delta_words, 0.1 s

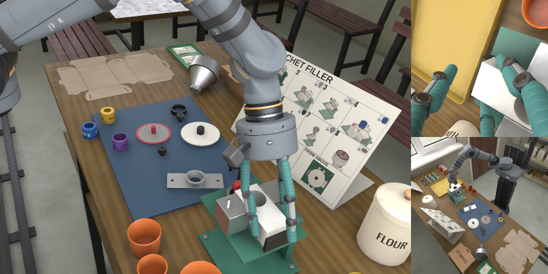R 164 525 442, 21 89 -41, -97 23 0, 63. Base. Camera 710, 4 60 80, 100 -7 0

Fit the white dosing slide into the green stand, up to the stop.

R near 1 tipaway 0 open 13 B500500500
